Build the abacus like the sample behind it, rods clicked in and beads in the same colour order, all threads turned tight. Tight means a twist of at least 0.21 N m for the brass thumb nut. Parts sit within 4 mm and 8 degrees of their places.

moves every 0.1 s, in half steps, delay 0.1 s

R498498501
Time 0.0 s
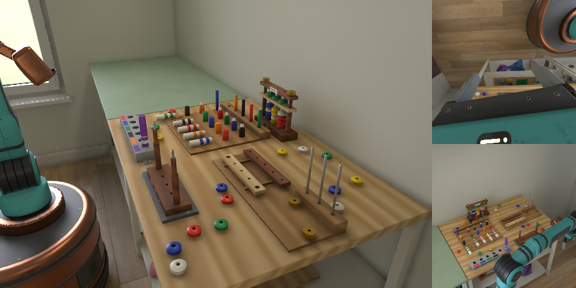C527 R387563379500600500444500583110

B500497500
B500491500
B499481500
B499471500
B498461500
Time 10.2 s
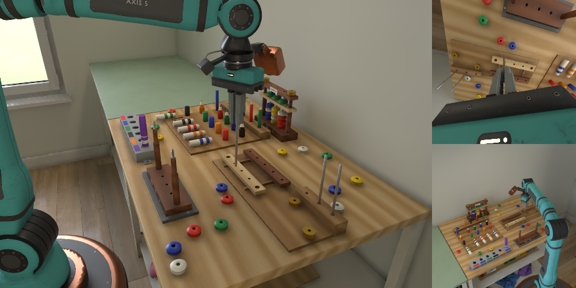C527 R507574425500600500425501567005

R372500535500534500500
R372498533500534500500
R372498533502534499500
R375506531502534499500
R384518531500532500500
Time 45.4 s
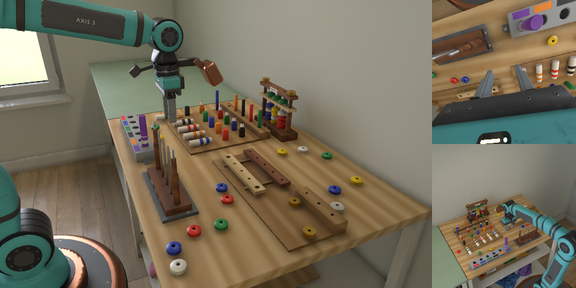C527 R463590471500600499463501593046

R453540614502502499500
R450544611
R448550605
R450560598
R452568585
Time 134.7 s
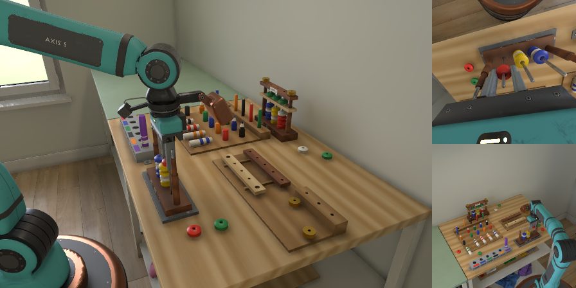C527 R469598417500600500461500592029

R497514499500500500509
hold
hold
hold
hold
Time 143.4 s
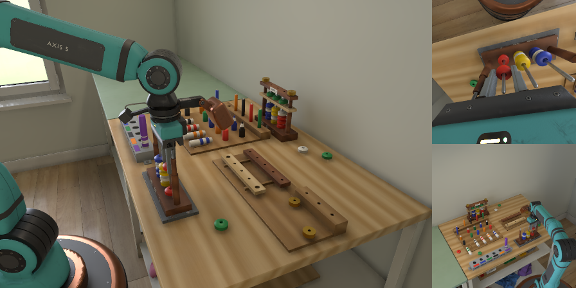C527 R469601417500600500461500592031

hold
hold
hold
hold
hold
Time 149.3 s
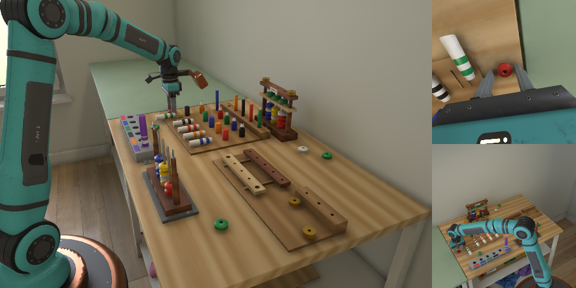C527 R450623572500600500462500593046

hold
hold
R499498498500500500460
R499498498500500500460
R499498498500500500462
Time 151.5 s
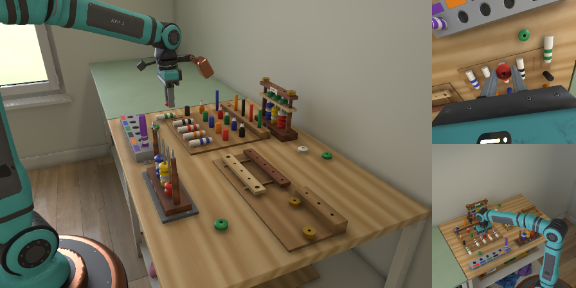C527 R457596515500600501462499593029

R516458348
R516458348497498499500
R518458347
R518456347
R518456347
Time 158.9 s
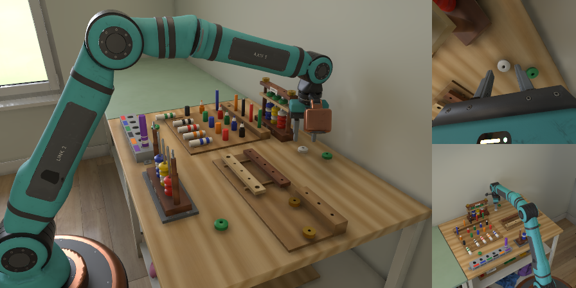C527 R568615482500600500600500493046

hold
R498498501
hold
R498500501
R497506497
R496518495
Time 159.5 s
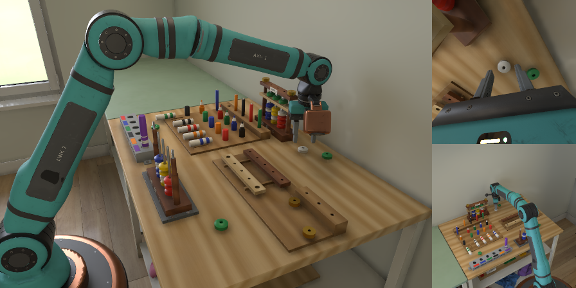C527 R568616482500600500600500493046

R498528494
R497534497
R497530499
R498524501
R498514501
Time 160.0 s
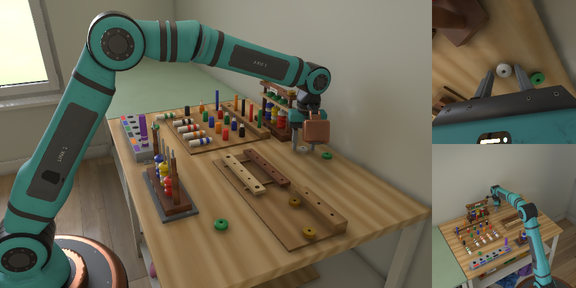C527 R568623481500600500600500493046

R498508501
hold
hold
R498496501500500500460
R497496499500500500460
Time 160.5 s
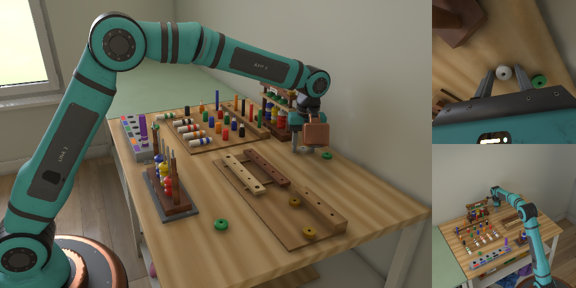C527 R568625482500600500600500493046

R497496499500500500460
R497498499500500500490
R498498501500500500490
R498498501500500500490
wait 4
R498484501
R496466501
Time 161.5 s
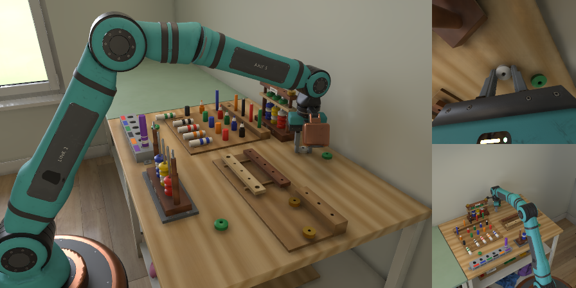C527 R568625481500600500600500493031

R490432497500502500500
R482406491500504500500
R459398474500512500500
R434408458500520500500
R410426443500528500500
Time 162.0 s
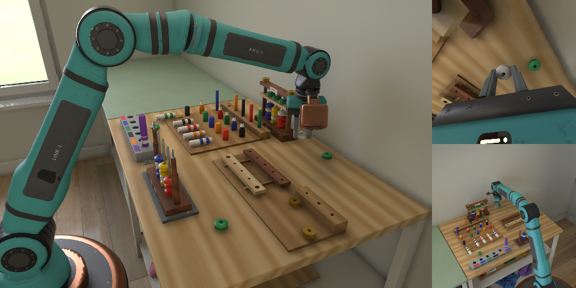C527 R564609479500600500599500489031

R399442436500532500500
R394456434498532501500
R393462432498534501500
R391462431498534501500
R391462431500534500500
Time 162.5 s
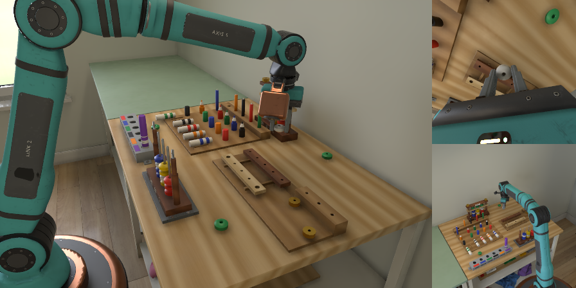C527 R541597464501600500593500464031

R391460432501534502500
R393462432499534503500
R393462432499534503500
R391462431498532501500
R391460431500532500500
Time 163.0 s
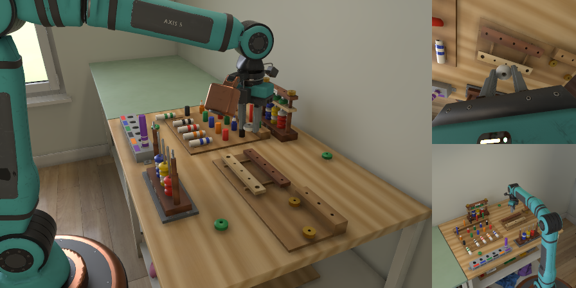C527 R517589448500600500580500441031

R391460431500534500500
R393462432500534500500
R393462432498534501500
R391462431499534503500
R391464431499534503500
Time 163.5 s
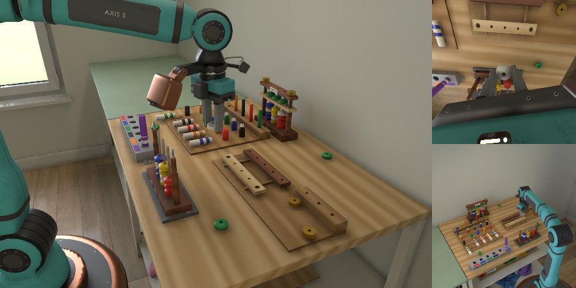C527 R493581432501600500562500422031

R393470432500532500500
R398480434500532500500
R417504446498526501500
R440524462499518503500
R469534479498510501500
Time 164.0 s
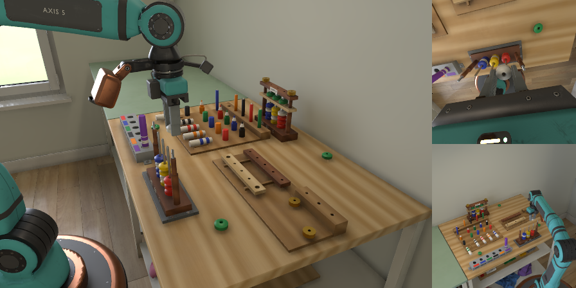C527 R471577418501600500541500409031

R486530490
R495516498
hold
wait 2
R498502501
R497508499
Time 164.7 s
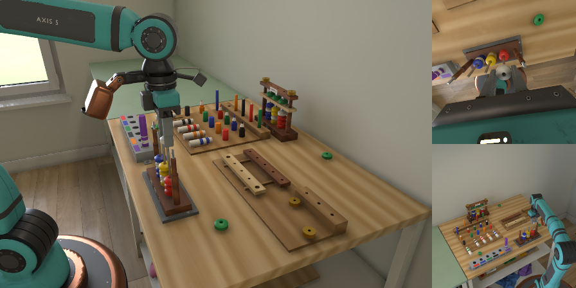C527 R469582417500600500539500408031

R497512499
R497512499
R498514501
R498518501
R499524498
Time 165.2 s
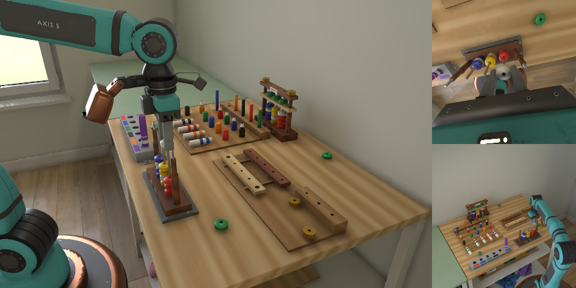C527 R469585417500600500539500408031

R499532498
R497542499
R498552501
R498554501
R500550500
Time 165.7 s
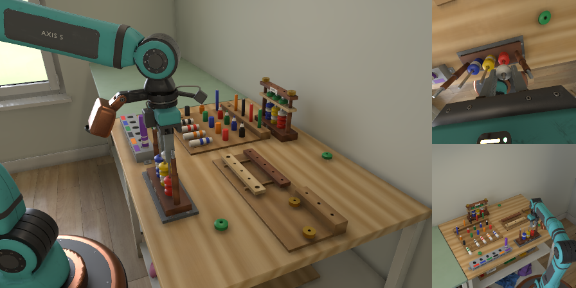C527 R469594416500600500539500408031

R497540499
R497526499500500500510
R497514499500500500507
hold
hold
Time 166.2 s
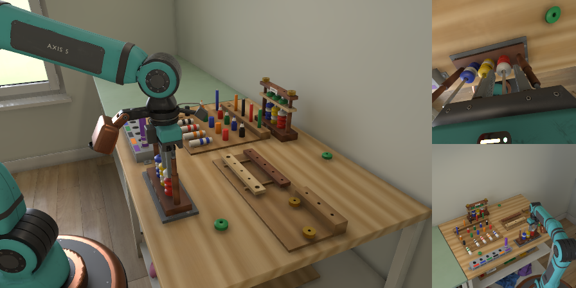C527 R469602416500600500539500408041

hold
hold
R498484501
R498468501
R498436501
R500412500500498500500
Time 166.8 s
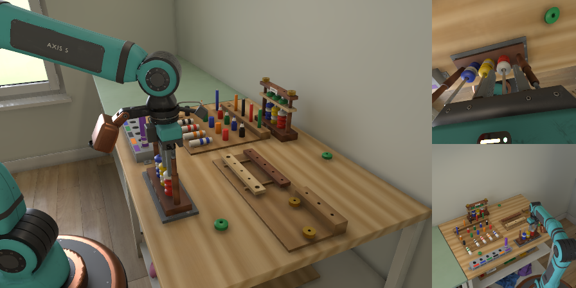C527 R469600417500600500539500408038

R511402507500486500500
R526410514500472500500
R552440528500450500500
R573472538500430500500
R589506547501414502500
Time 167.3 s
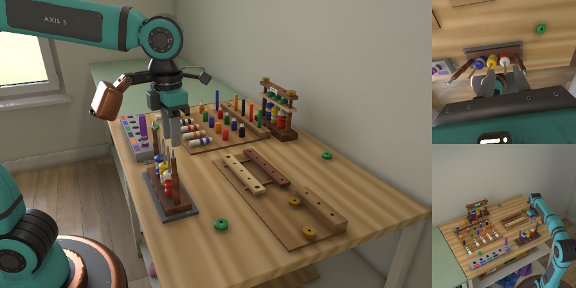C527 R473582419500600500552499415038

R595526551500408500500
R595538553502406499500
R595546553501406497511
R595554551502406499500
R595562551499408498500
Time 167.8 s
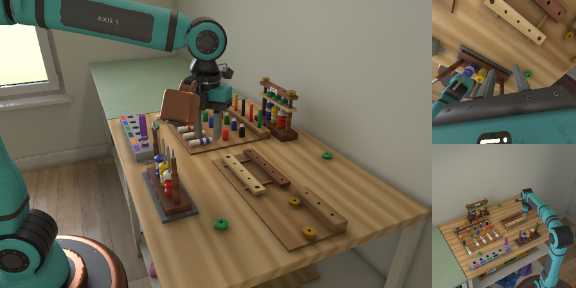C527 R494587430499600500595500469041

R588572550499414498500
R577578545501424497500
R556578531502444499500
R534570518502466499500
R513552508501484497500
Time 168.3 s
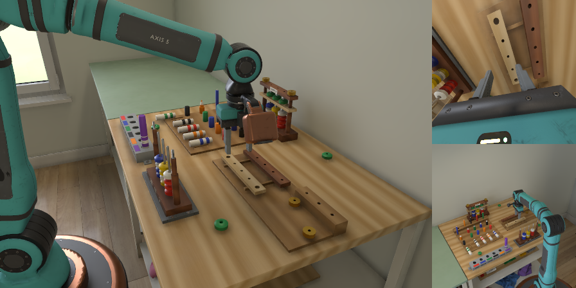C527 R513603441499600500595501532049

R503534503
hold
R498504501
hold
hold
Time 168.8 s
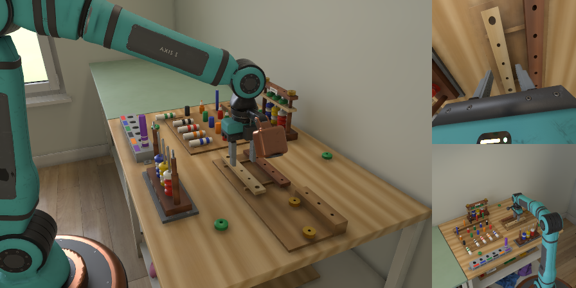C527 R515611442500600500592500539049

R496510501
R497522503
R497536503
R499540503
R498538501
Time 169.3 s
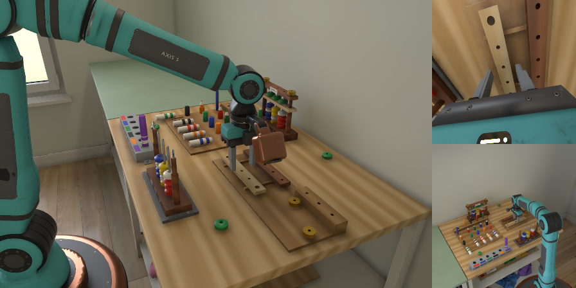C527 R515616442500600500592500539049

R497530499
R497518499
R498508501
R498502501
hold
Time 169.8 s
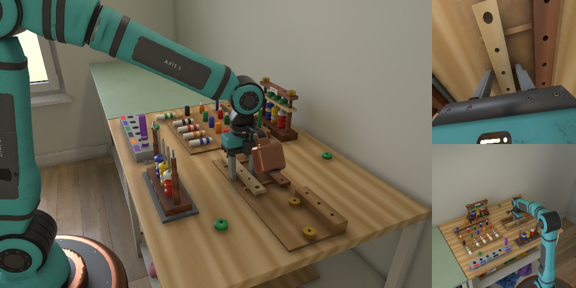C527 R515622442500600500592500539049

hold
R498496501500500500460
R498498501500500500460
R498498501500500500460
R498498501500500500468
hold
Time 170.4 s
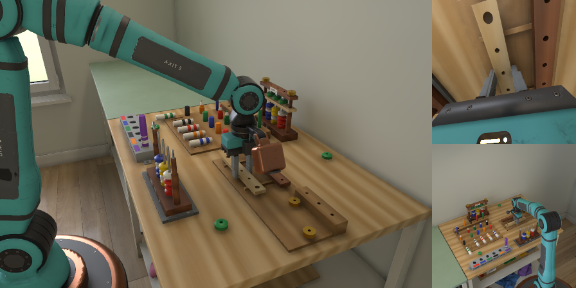C527 R515622442500600500592500539031

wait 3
R498484501
R496468499
R485438495
R469414490
R446402485
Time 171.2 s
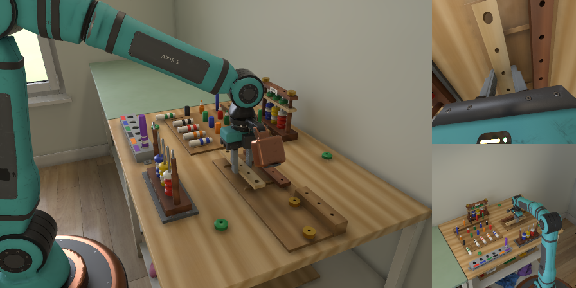C527 R514615442500600500592500539031

R427400479
R412408474
R405416470
R399422468
R398424468
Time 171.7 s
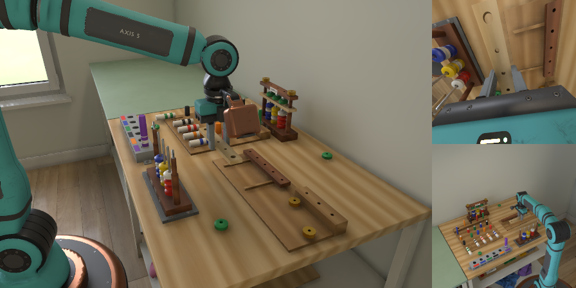C527 R497595436500600501592499539031

R398424468
R398426468
R399434468
R405446470
R424476476
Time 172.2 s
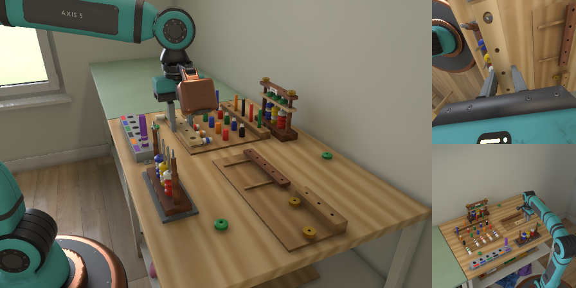C527 R474579429500600501592499539031

R443504482
R469522490
R486522496
R496514499
hold
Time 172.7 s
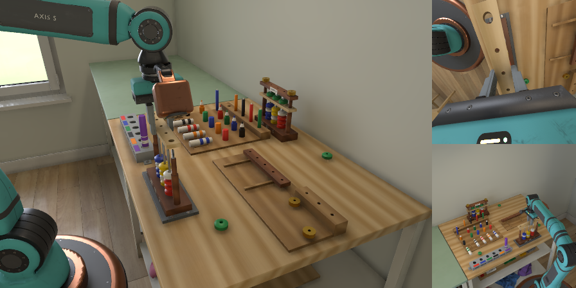C527 R465580426500600500592500539031

hold
hold
R499498498
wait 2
R498500501
R497502499500498500500
R499506498
R499508498
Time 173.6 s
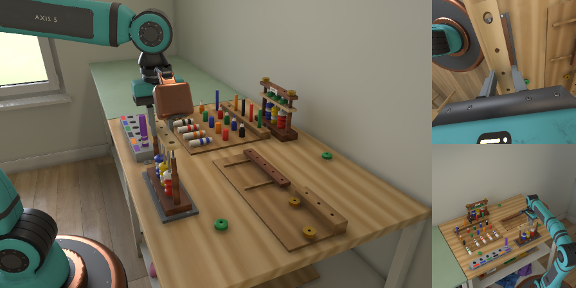C527 R465581426500600500592500539031

R500512500
R497512499
R497512499
R497512499
R498512501
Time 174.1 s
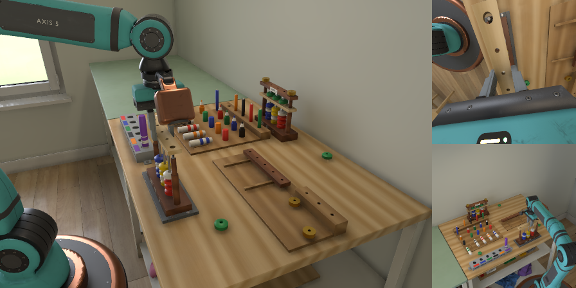C527 R465584426500600500592500540031

R498512501
R497510499
R497510499
R499512498
R500512500
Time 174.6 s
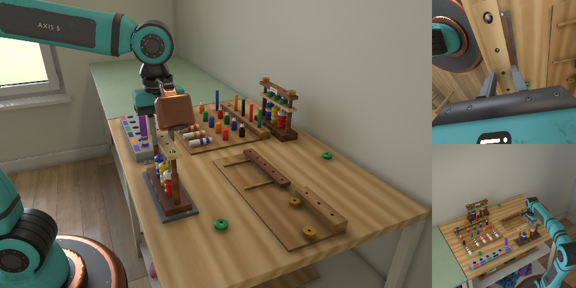C527 R465587426500600500592500540031

R500512500
R497510499
R497512499
R497512499
R498512501
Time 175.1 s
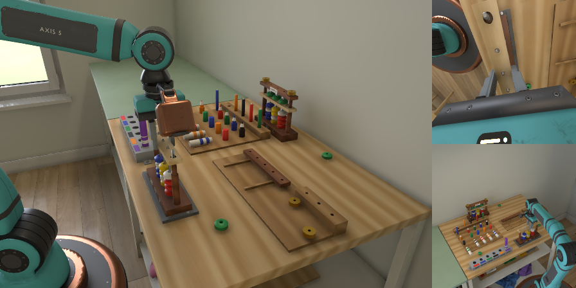C527 R465590426500600500592500540031

R498510501
R497510499
R497512499
R497512499
R498512501
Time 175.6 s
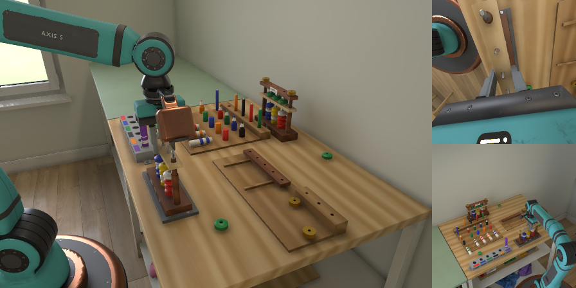C527 R465593426500600500592500540031

R500510500
R500512500
R499512498
R497512499
R497510499
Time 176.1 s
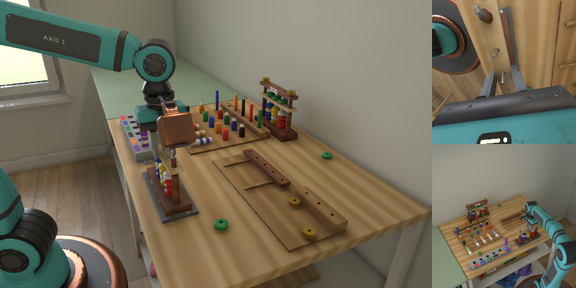C527 R465597426500600500592500539031

R497512499
R497508499
R498504501
hold
hold
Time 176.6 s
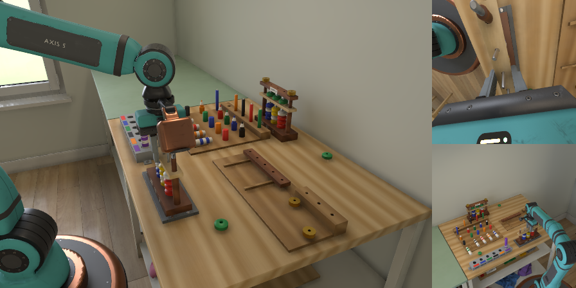C527 R465599426500600500592500540031

R497498499
hold
hold
hold
R500498500500500500513
hold
hold
R497498499
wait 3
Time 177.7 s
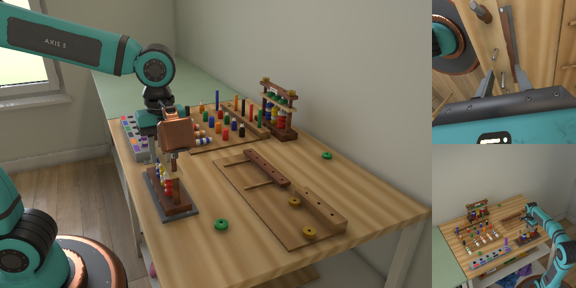C527 R465599426500600500592500539044

R500486500
R500472500
R500442500
R502420499500498500500
R521412493499496498500
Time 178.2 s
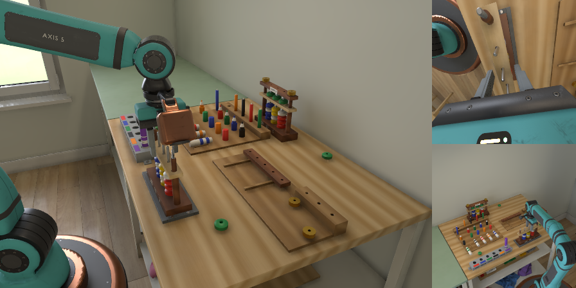C527 R465593426500600500592500539044

R544424487500492500500
R575456471500486500500
R595486458500482500503
R600516441500480500500
R594532429500482500500
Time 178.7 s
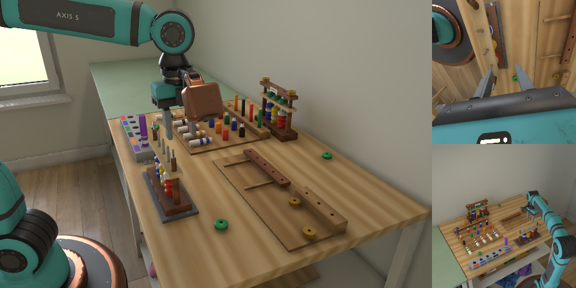C527 R479581420500600500588500548047

R579544419500482500500
R567554415499482498500
R554566413499482498500
R541578418499484498500
R528590429497488499500
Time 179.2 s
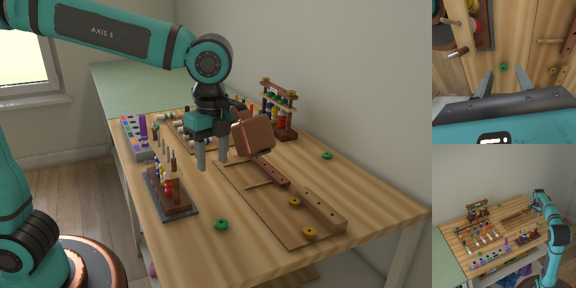C527 R496593402500600501580500560047

R516596443497490499500
R506590464
R502576480
R500554494
R499534498500500500500
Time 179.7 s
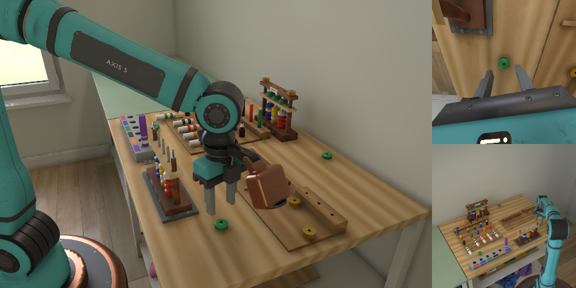C527 R500613392500600500576500564047

hold
hold
R498498501
hold
hold
R497508499
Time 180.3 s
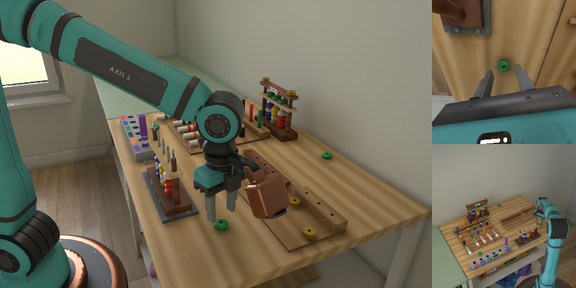C527 R500616392500600500576500564047

R497518497
R497530497
R497532499
R498530501
R498524501
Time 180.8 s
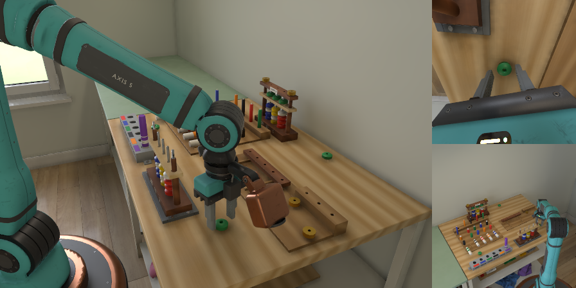C527 R500621392500600500576500564047

R498514501
R498506501
hold
R498500501
R498498501500500500460
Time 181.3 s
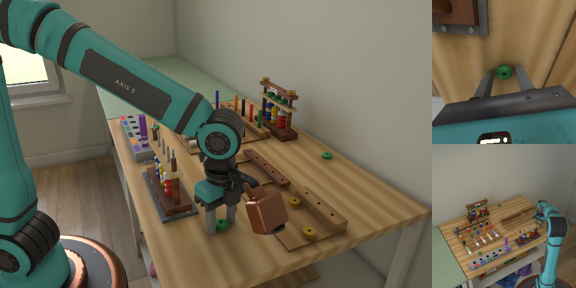C527 R500625392500600500576500564047

R498498501500500500460
R498496501500500500460
R497498499499500498470
hold
hold
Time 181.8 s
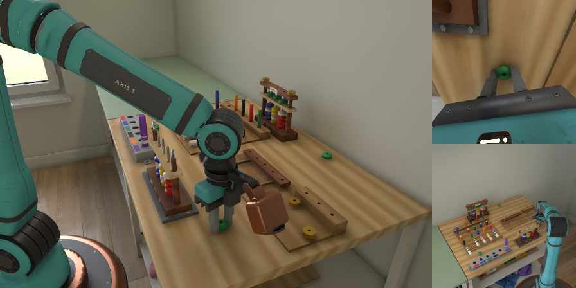C527 R500625392500600500576500564029

hold
hold
R498484501
R497470503500498500500
R494442513500492500500
R492420524500482500500
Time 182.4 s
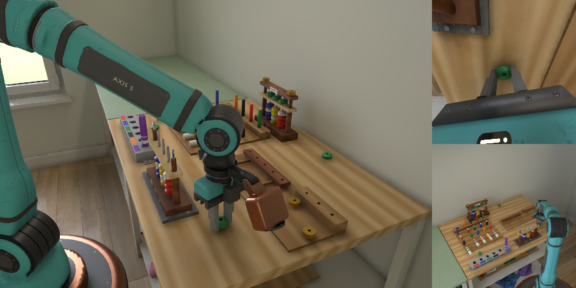C527 R500622392500600500576500565029

R483400546500466500500
R471392568500450500500
R458392585500436500500
R445398591502428499500
R434404589503424501500
